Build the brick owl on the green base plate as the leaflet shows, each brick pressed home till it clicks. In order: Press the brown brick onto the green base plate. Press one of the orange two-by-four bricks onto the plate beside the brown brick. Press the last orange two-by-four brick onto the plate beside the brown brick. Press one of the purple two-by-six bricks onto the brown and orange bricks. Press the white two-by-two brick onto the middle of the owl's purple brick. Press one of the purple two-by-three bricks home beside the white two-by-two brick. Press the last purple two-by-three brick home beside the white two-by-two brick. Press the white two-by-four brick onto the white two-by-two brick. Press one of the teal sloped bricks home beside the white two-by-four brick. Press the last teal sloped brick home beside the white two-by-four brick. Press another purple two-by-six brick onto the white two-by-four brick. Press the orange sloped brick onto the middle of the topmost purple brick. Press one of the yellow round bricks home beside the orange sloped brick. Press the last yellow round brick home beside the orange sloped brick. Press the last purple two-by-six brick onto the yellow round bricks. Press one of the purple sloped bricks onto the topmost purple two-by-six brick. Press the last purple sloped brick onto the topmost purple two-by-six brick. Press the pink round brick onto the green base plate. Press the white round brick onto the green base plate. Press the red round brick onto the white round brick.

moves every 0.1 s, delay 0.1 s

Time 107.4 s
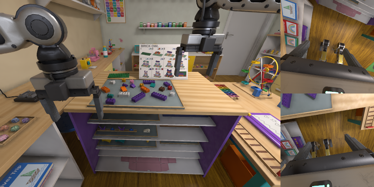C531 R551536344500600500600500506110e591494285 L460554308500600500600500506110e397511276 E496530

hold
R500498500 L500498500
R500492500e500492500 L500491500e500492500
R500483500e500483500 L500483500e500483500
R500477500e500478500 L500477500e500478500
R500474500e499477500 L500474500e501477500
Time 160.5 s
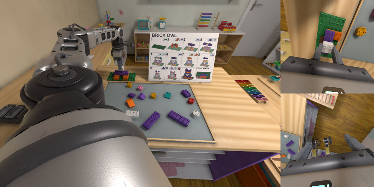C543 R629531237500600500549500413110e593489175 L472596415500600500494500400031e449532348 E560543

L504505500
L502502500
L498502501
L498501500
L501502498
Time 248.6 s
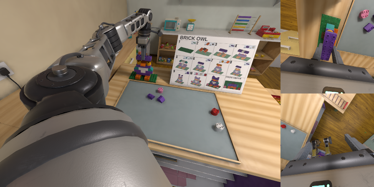C543 R629532237500600500549500413110e594489175 L510578416500600500474500403030e475533353 E560543

L503504499
L500502501
hold
L500501499
L500506498
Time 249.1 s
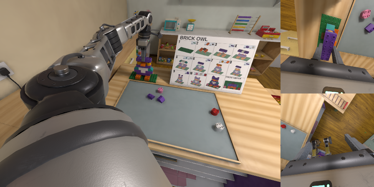C543 R629532237500600500549500413110e594489175 L511580416500600500474500403030e476534353 E560543

L500516499
L500521500
L500519500
L500515500
L500508500
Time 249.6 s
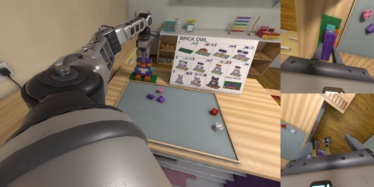C543 R629532237500600501549500413110e594490176 L511582416501600502475502403031e475535354 E560543

L500503500
hold
hold
hold
hold
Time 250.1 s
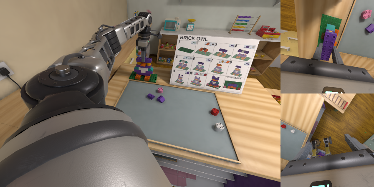C543 R629532237500600500549500413110e594489175 L511581416501600501475501403031e475534353 E560543

L500503499499500501514
hold
L500502500
hold
L500496500
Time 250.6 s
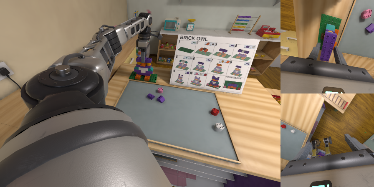C543 R629532237500600500549500413110e594489175 L511582415500600500475500403045e475534353 E560543

L500489500
L503483493500501500500
L508480479500503500500
L513487466500506500500
L517503455500510500500
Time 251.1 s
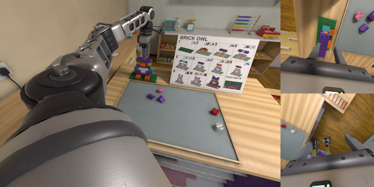C543 R629532237500600500549500413110e594489175 L513574409500600500471500404045e472533353 E560543

L520516448500513500500
L521521446499514500500
L520523446499515500500
L520523446499515500500e490499498
L520524447499515499500
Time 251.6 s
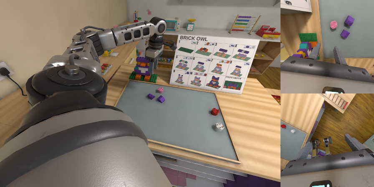C543 R629532237500600500549500413110e594489175 L523583381499600501448501414045e459535351 E560543

L521526448499513499500
L518530453498511500500
L514531464499508500500
L509528476499504500500
L505521487499502500500
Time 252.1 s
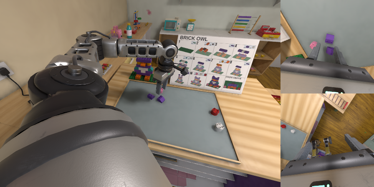C543 R629532237500600500549500413110e594489175 L532598357500600500432500426045e460537351 E560543

L502513496
hold
hold
L500500500
hold
L500504500
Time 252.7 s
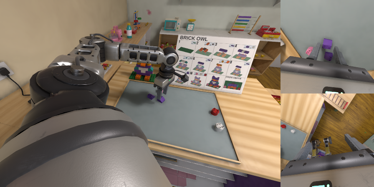C543 R629532237500600500549500413110e594489175 L533603355500600500432500427045e462539351 E560543

L500512500
L500516500
L500513500
L500508500
hold
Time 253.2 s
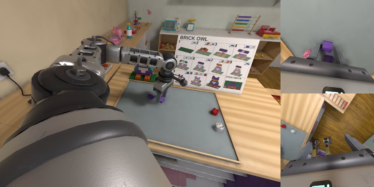C543 R629532237500600500549500413110e594489175 L533609355500600499432499427045e462541351 E560543

hold
hold
L500500500500500500460
L500500500500500500460
L500500500500500500460
L500500500500500500490
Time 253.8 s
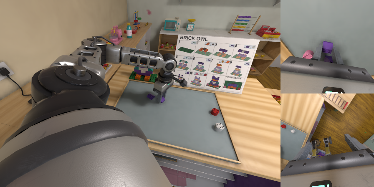C543 R629532237500600500549500413110e594489175 L533609355500600500432500427031e463541351 E560543

L500496500500500500490
L500488500500500500490
L498476505
L493463515500498500500
L486458527500495500500
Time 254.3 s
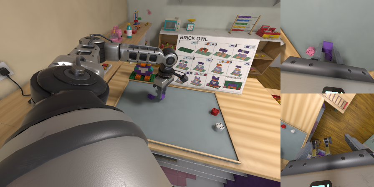C543 R629532237500600500549500413110e594489175 L532602357500600500432500427030e461540351 E560543

L479461540500491500500
L476467549500489500500
L475471552500487500500
L474472552500486501500
L474472552501485501500
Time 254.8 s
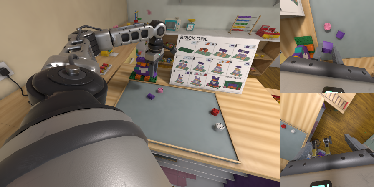C543 R629532237500600500549500413110e594489175 L521582381500600499448499415030e456534350 E560543

L474473553501486500500
L474474554501486500500e520494506
L476479551501488501500e526492507
L479488545501491501500e532492506
L483498536501494501500e531493503
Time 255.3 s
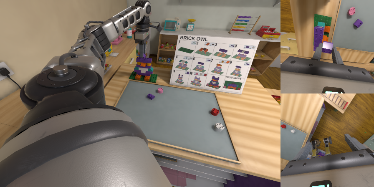C543 R629532237500600500549500413110e594489175 L507569409501600499470499405030e465531352 E560543

L489508521501497501500
L495512510502498501500
L499508504
hold
hold
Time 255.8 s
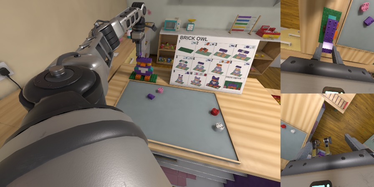C543 R629532237500600500549500413110e594489175 L503572417500600500475500403030e473531353 E560543

L499506501
L498511501
L500509500
L504505499
L502502500
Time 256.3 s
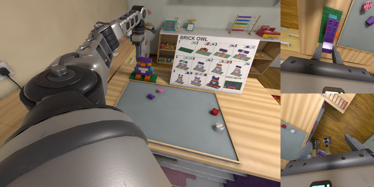C543 R629532237500600500549500413110e594489175 L503575418500600500475500403030e473532353 E560543

L499502502
L499501500
L500502498
L501506498
L500510499
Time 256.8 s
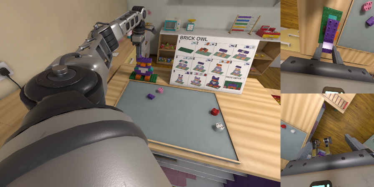C543 R629532237500600500549500413110e594489175 L503576418500600501475501403030e472532353 E560543

L500510500
hold
L500505500
L500502500
L500501500
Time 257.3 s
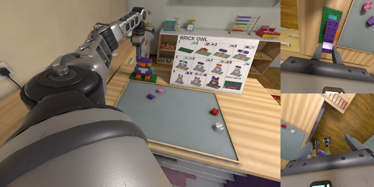C543 R629532237500600500549500413110e594489175 L503576417500600500475500403030e472533353 E560543

hold
hold
L500501500499501500514
hold
hold
hold
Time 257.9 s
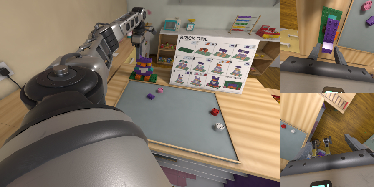C543 R629532237500600500549500413110e594489175 L503577417500600500474500403044e472532353 E560543

L500495500
L501487500
L503479493500497500500
L506472482500492500500
L509482471500486500500
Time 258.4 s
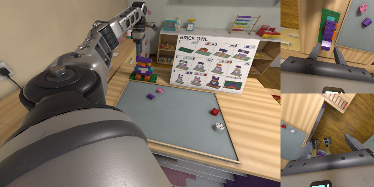C543 R629532237500600500549500413110e594489175 L504570415500600499478500403044e472531353 E560543

L512507461500480500500
L514526456500475500500
L514533455499472500500
L514534455499471500500
L513534455499470499500
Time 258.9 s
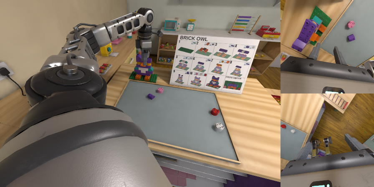C543 R629532237500600500549500413110e594489175 L511577393500600501520501402044e456533350 E560543

L513535455499470499500
L514536455499471500500
L514535457499475500500
L512532461499481499500
L509526469500486499500
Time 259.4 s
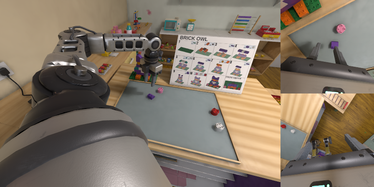C543 R629532237500600500549500413110e594489175 L518596370500600500565501424044e449533348 E560543

L506519480500492500500
L504512490499497500500
hold
hold
hold
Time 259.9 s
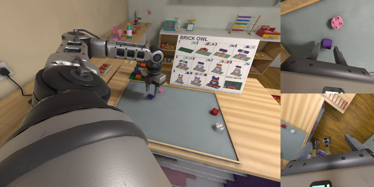C543 R629532237500600500549500413110e594489175 L520603362500600500573500432044e450535348 E560543

hold
L500509500
L500516500
L500516500
L500510500
L500505500
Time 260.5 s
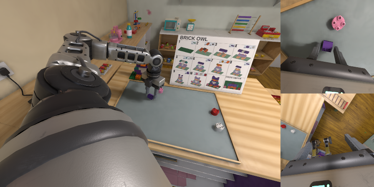C543 R629532237500600500549500413110e594489175 L520608362500600500573500432044e451536348 E560543

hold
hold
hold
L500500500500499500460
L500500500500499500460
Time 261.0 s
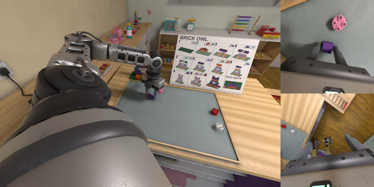C543 R629532237500600500549500413110e594489175 L520610362500600500573500432044e451537348 E560543

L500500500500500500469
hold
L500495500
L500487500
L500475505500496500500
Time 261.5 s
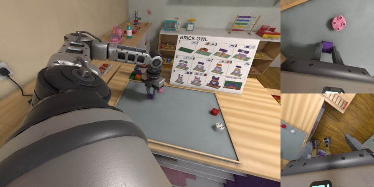C543 R629532237500600500549500413110e594489175 L520608362500600500573500432030e451536348 E560543

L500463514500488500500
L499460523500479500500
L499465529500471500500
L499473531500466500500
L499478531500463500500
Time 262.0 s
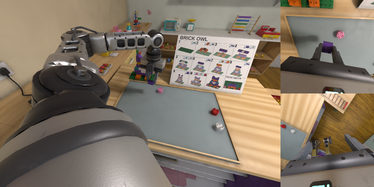C543 R629532237500600500549500413110e594489175 L520590373500600500593499463031e451534348 E560543

L499481529500463501500
L499483527501463501500
L499483527501463500500
L499483527501463500500
L500483527500463500500
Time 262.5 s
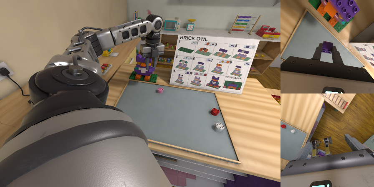C543 R629532237500600500549500413110e594489175 L519579388500600500595500532030e458536350 E560543

L500483527500463500500e520497505
L499483528501463500500
L498483531501463500500
L499487532501466500500
L499493532501470501500
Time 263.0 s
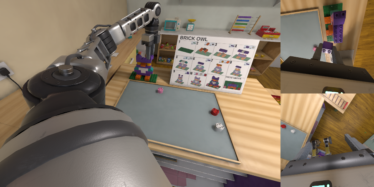C543 R629532237500600500549500413110e594489175 L519570404501600499551500586030e470535353 E560543

L499501525501478501500
L500509515501489500500
L500510507501496500500
L500506502
hold
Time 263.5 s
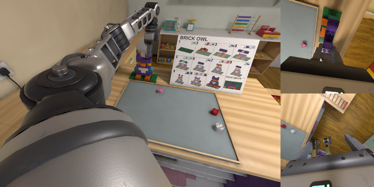C543 R629532237500600500549500413110e594489175 L519572413500600500525500597030e482533353 E560543

hold
hold
L501506500
L503511500
L500509501
L497505502
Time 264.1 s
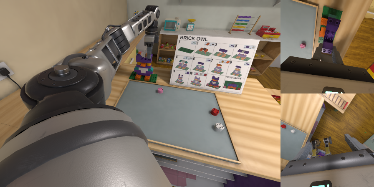C543 R629532237500600500549500413110e594489175 L519575413500600500525500597030e482534353 E560543

L498502500
L501502498
L501502500
L500503503
L499506503
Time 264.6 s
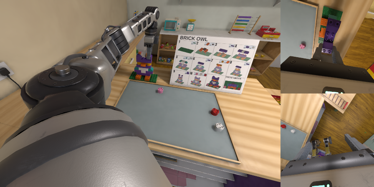C543 R629532237500600500549500413110e594489175 L519576414500600500525500597030e481534353 E560543

L499510501
L500511500
L500508500
L500505501
L500502501
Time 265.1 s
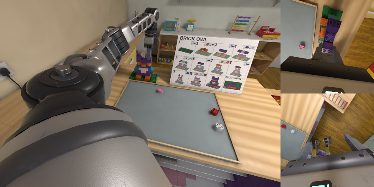C543 R629532237500600500549500413110e594489175 L519577414501600501525499597030e482535354 E560543

L499501500
hold
hold
L500501500499500500514
hold
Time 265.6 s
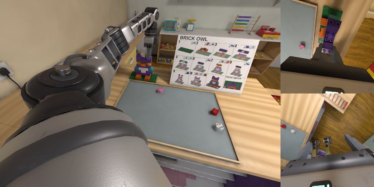C543 R629532237500600500549500413110e594489175 L519576414501600500525500597030e481535353 E560543

hold
hold
L500498500
L500491500
L501483498500501501500
L505476488501504502500
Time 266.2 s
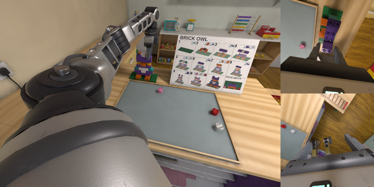C543 R629532237500600500549500413110e594489175 L519575414501600499525501597044e482534353 E560543

L510476476502509504500
L513498465503515506500e476505500
L516523458503519508500
L516537455503522509500
L517539456504523509500
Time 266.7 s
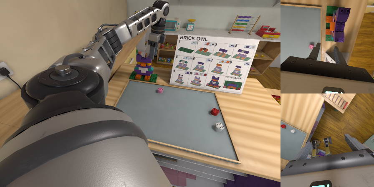C543 R629532237500600500549500413110e594489175 L524571400492600505545499589044e474535353 E560543

L517541458505522508500
L517542460505520506500
L514542467504515504500
L510539475502509503500
L506530486501505501500
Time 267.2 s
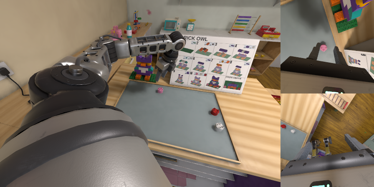C543 R629532237500600500549500413110e594489175 L533593378483597520575500566044e471542352 E560543

L503519494
L500509498
hold
hold
L500500500
